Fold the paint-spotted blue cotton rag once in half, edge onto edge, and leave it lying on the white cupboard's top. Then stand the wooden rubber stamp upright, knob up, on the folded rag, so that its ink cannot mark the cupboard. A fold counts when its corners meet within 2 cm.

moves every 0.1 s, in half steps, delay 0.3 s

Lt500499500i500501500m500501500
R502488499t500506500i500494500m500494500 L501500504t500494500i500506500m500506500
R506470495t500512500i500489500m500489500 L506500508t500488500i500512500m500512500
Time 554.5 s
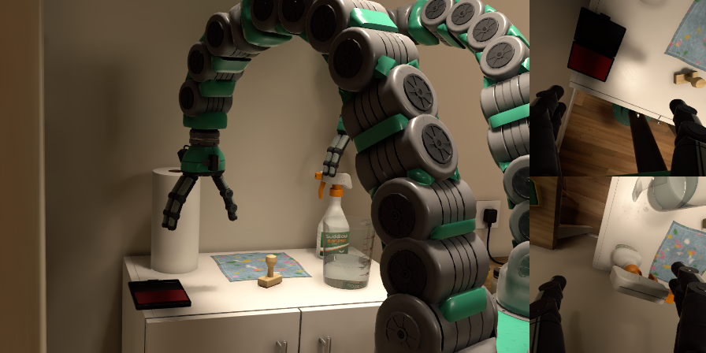C510 R556562665500600500421500438126t500425646i512574647m488574647e597472620 L472577577500600500579500562126t500575645i512426647m488426647e508477535

R505462493500506500500i500489500m500489500 L511500509500506500500t500488500i500512500m500512500
R499464493500514500500t500510499i500490499m500490499 L512500511500516500500t500490500i500511500m500511500
R491468489500524500500t500507500i500489500m500489500 L517504517500526500500t500493500i500511500m500511500
R486470483500534500500t500506500i500489500m500489500 L525508523500532500500t500495500i500511500m500511500
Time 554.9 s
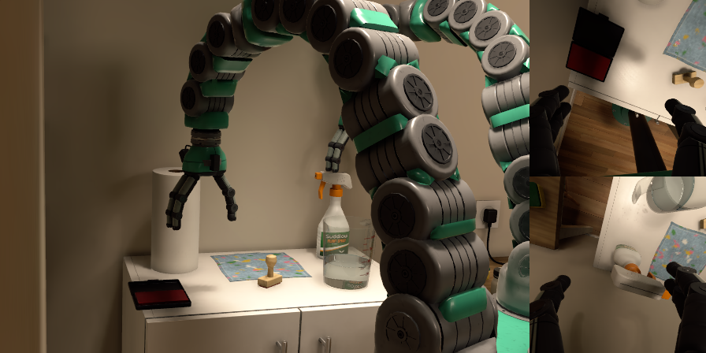C510 R557556664500600500420500441109t500436646i512563647m488563647e598470618 L474577579500600500580500559108t500563646i512438647m488438647e509477536

R481478477500538500500t500505500i500488500m500488500 L528512526500536500500t500495500i500511500m500511500
R475488471499538498500t500506500i500489500m500489500 L528516526500538500500t500494500i500511500m500511500
R473498468499538498500t500507500i500489500m500489500 L523520525500540500500t500493500i500511500m500511500
R469506469498540501500t500508500i500488500m500488500 L520522527500540500500t500492500i500511500m500511500
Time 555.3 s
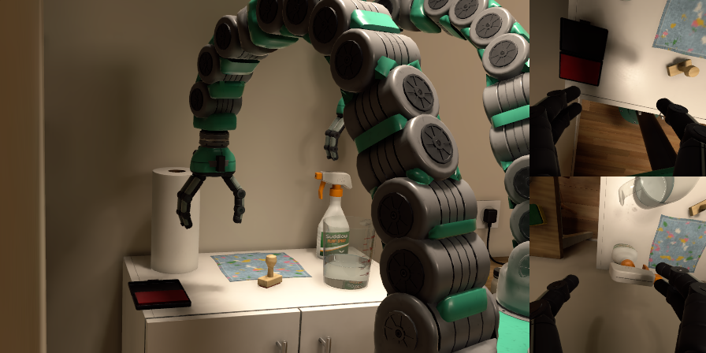C510 R554551660500600501409500459091t500443646i512551647m488551647e596466615 L478579583500600500591500541090t500557646i512449647m488449647e512478539

R467512470498540501500t500509500i500488500m500488500 L518524527502538499500t500491500i500512500m500512500
R467518476500538500500t500509500i500488500m500488500 L518526527502538499500t500491500i500512500m500512500
R465524480500538500500t500509500i500488500m500488500 L515526527500538500500t500491500i500512500m500512500
R466528484501538502500t500509500i500488500m500488500 L512526529500538500500t500491500i500512500m500513500
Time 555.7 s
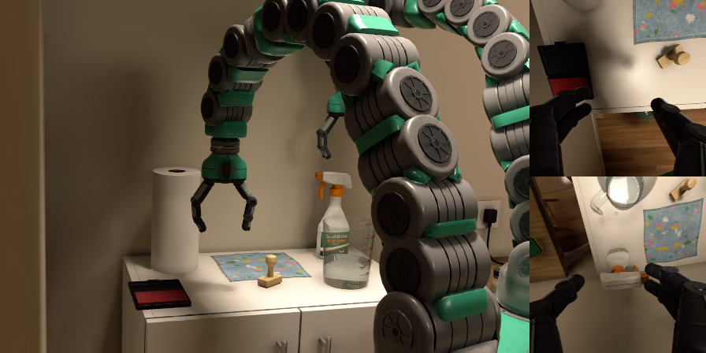C510 R547552653500600500400500491066t500453646i512536647m488536647e591465611 L483584590500600500600500509066t500547646i512464647m488464647e513481544

R467530489501538502500t500511500i500494500m500494500 L510526531500538500500t500490500i500506500m500506500
R468532490498538501500t500512500i500494500m500494500 L510526531501538502500t500488500i500506500m500506500
R469534495498538501500t500512500i500496500m500496500 L507524530501538502500t500487500i500504500
R470536499500538500500t500506500i500498500m500498500 L507522533502538499500t500494500i500502500m500502500
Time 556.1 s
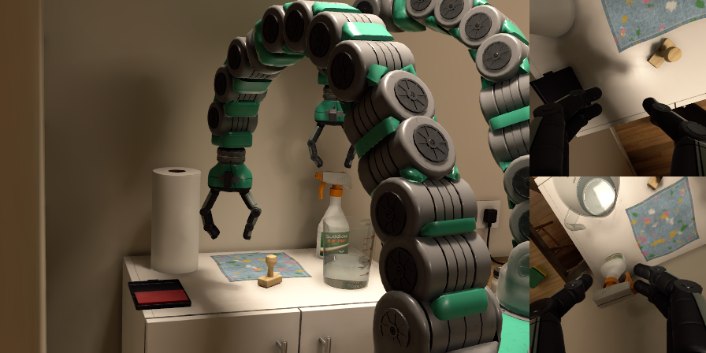C510 R540558650500600500402500520043t500464646i512525647m488525647e584467609 L486590596500600499598500481043t500536646i512475647m488476647e513486550

R472538500501538502500t500507498i500492498m500492498 L504520536502538499500t500493498i500508498m500507498
R473538502501538502500t500503500i500499500m500499500 L503516537500540500500t500496500i500501500m500501500
R476538502500540500500t500504499i500497499m500497499 L501514538500540500500t500494498i500504499m500504499
R478540505500540500500t500510497i500494498m500494498 L502512540500538500500t500489497i500506498m500506498
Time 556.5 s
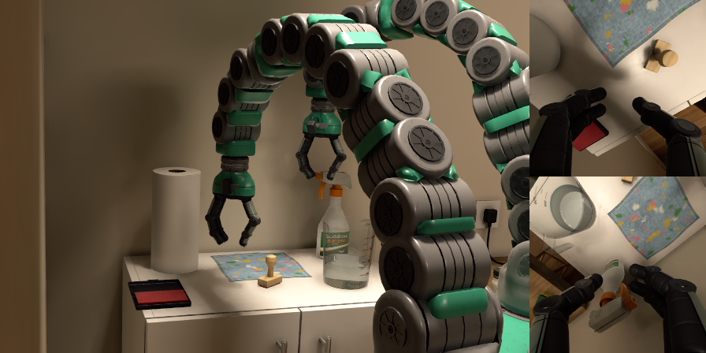C510 R533566649500600500412500547028t500474645i512520646m488520646e577472610 L487594604500600500588500453028t500526645i512480646m488480646e512490555

R478542505498538501500t500501500i500501500m500501500 L501510538501538502500t500499500i500499500m500499500
R480542507501538502500t500500501i500503501m500503501 L500506540501538502500i500497501m500497501
R480542507501538502500 L499502543500538500500
R481542506500538500500 L499502543500538500500i500497501
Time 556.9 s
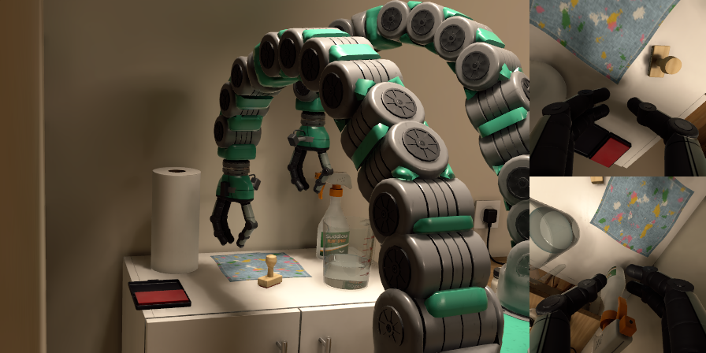C510 R528575650500600499429501570020t500480644i512517645m488517645e571477612 L487597612500600500571500430019t500519644i512483645m488483645e512496562

R483544501500538500500 L500500540502538499500
R486544499500538500500 L500496540503538500500
R489544493501538502500 L498496541501538502500
R491544486501538502500 L496496542500538500500
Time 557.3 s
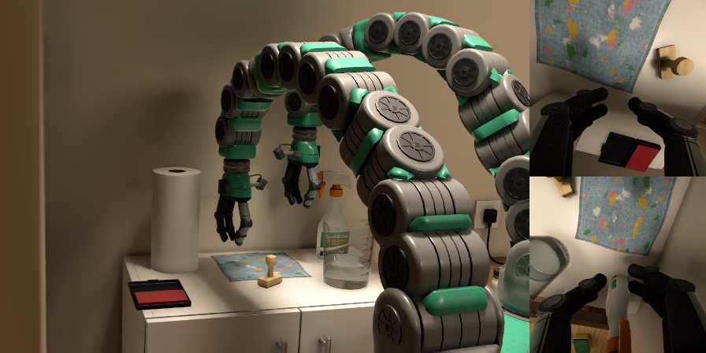C510 R524584651501600500452500588026t500478645i512521647m488521647e565483613 L487597621500600500548499412025t500522645i512480647m488480647e512500569

R495538478500538500500 L498498538500538500500
R498532479500538500500 L497498537501538502500
R499526483501534502500 L499504527500534500500
R501520489500528500500 L497508515500528500500
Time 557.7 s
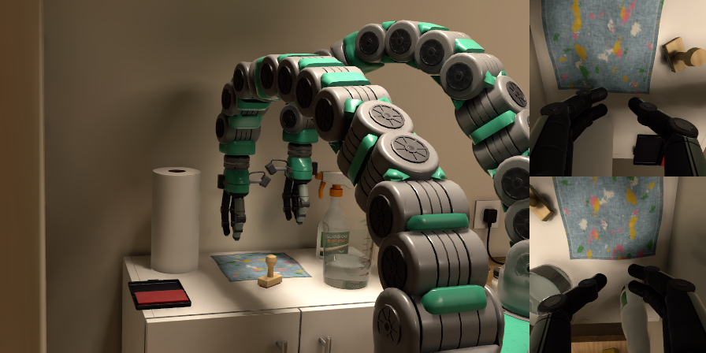C510 R523593648501600500475500597026t500478646i512521647m488521647e561487612 L486596629500600500525500403025t500522645i512479647m488479647e513506575

R500512494498518501500 L498506507500518500500
R502506499
hold
hold
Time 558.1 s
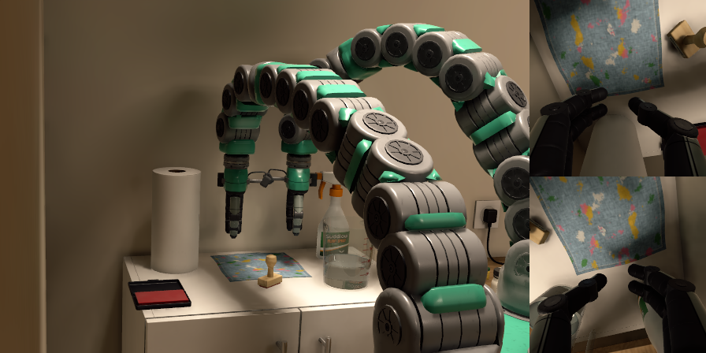C510 R523597646500600500497500600026t500478646i512521647m488521647e559489611 L486597633500600499504499400025t500522645i512479647m488479647e512510578

R497504500 L500506500
R496534501 L497534500
R493562501 L493564501
R491570502 L492572499
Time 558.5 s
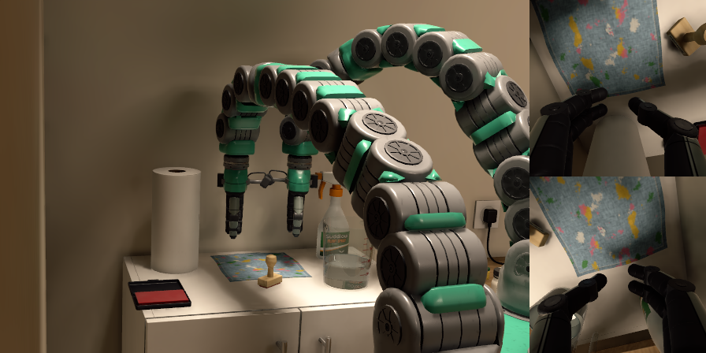C510 R523598645500600500496500600026t500478646i512521647m488521647e559489611 L486597633500600499504499400025t500522645i512479647m488479647e512510578

R493562501 L493564501
R496550501 L494548502503500500500
R498536501 L498534501
R500522500 L500520500
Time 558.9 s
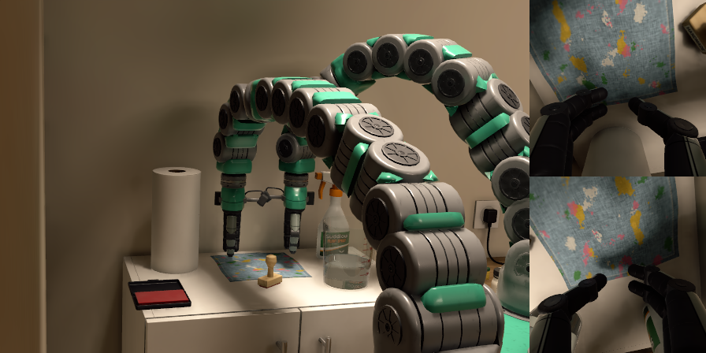C510 R521613646500600500496500600026t500478646i512521647m488521647e555498614 L484613633500600499504499400025t500522645i512479647m488479647e510518581

R500512500 L500514500
hold
hold
R499506498t500503500i500498500m500498500 L502504499t500498500i500503500m500502500
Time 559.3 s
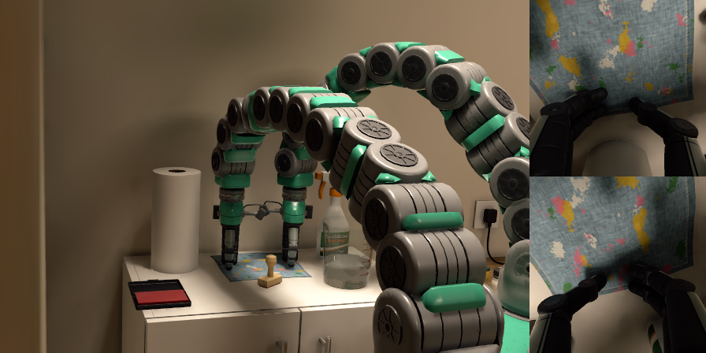C510 R521616646500600500496500600026t500478645i512521646m488520646e553501616 L484617633500600500504500400025t500522645i512480647m488480646e509521581

Rt500505500i500495500m500496500 L503506500t500496500i500505500m500505500
R499504498 Lt500496500
Rt500505500i500496500m500496500 Lt500496500i500505500m500504500
Rt500504500i500496500m500496500 Lt500496500i500504500m500504500
R500504500t500504500i500496500 Lt500496500i500504500m500504500
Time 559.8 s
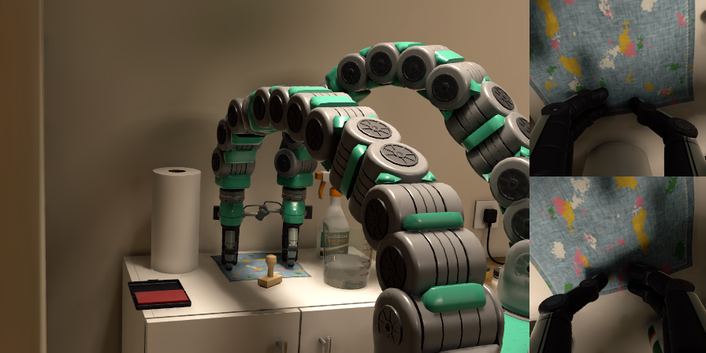C510 R521616646500600500496500600020t500481645i512518646m488518646e553501616 L484617633500600500504500400020t500520645i512483646m488482646e510520581

Rt500504500i500496500m500497500 Li500504500m500504500
Rt500504501i500496501m500497501 Lt500497501i500504501m500504501
R500504500t500504501i500496501m500497501 Lt500497501i500504501m500504501
Rt500504500i500496500m500497500 Lt500496500i500504500m500504500
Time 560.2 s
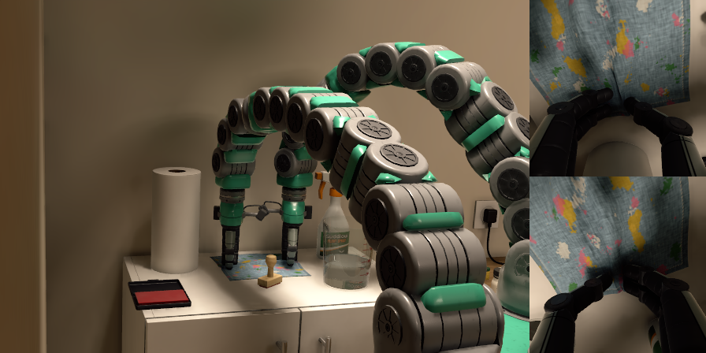C510 R521617646500600500496500600010t500486645i512513646m488514646e553501616 L484617633500600500504500400010t500515645i512488646m488488646e510521581

Rt500505500i500495500m500496500 L502506499t500495500i500505500m500505500
R500504500t500505500i500495500m500496500 L502504499t500495500i500505500m500505500
R500494500t500504500i500495500m500496500 L502492499i500505500m500504500
R499480498t500505500i500495500m500496500 L502480499t500496500i500505500m500505500
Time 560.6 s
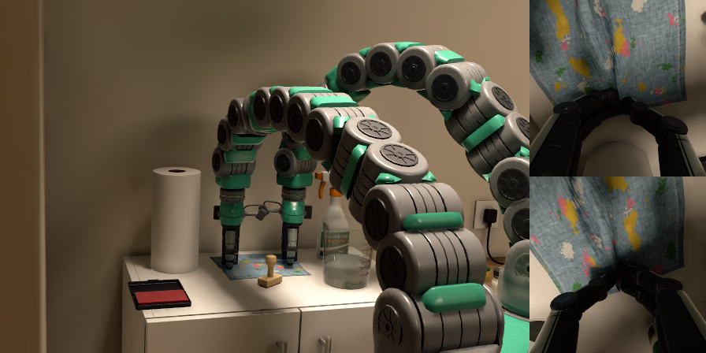C510 R520616646500600500496500600001t500491645i512508647m488510646e553501616 L484617633500600500504500400001t500511645i512492646m488493646e510520581

R499466498t500506499i500494499m500495500 L500466500t500495500i500505500m500505500
R500462500t500505499i500494499m500495500 L500464500t500495500
R501476502t500502499m500494500 L500476500t500494499
Rt500503498i500496498m500499499 Lt500495497i500506497m500504498
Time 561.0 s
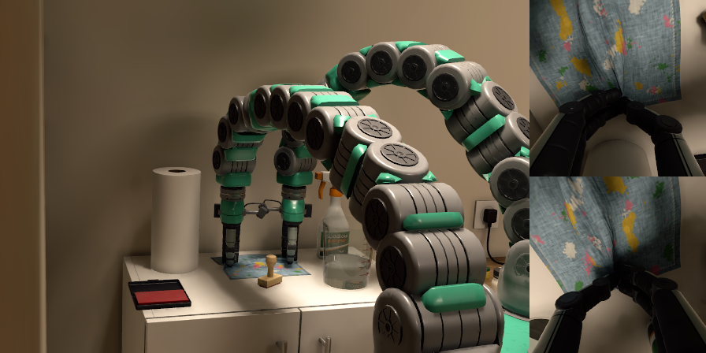C510 R520613645500600500496500600000t500494647i512506648m488507647e554499614 L485613633500600500504500400000t500508646i512496648m488497647e510518580

Rt500507497i500493497m500497498 Lt500491496i500509496m500507497
Rt500511495i500491496m500495497 Lt500489495i500511495m500509496
Rt500512494i500489495m500494497 Lt500489495
Rt500512495
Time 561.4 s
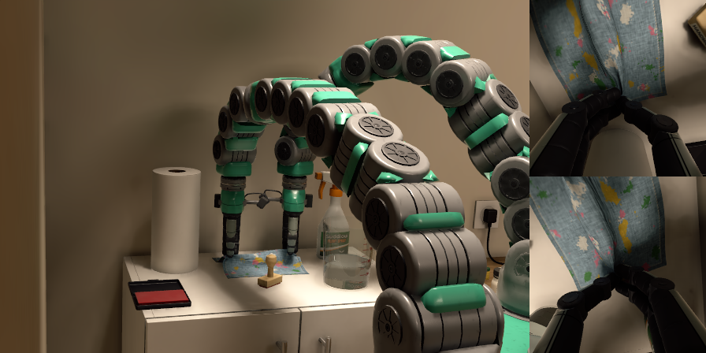C510 R520609646500600500496500600000t500494646i512505648m488503646e555497614 L485610633500600500504500400000t500506646i512496648m488499647e510516580

Rt500511495
hold
hold
hold
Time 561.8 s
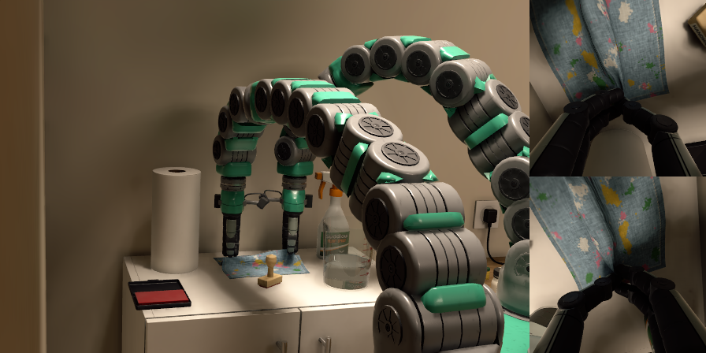C510 R520610646500600500496500600000t500496646i512505648m488502645e555497614 L485610633500600500504500400000t500504646i512499647m488499647e510516580

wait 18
R496470514517494504500 L496470514518500506500
R490442529533488508500 L490442529539500512500
R487432540539486509500 L487432540550500515500
R486436549542484509500 L485436547551500517500
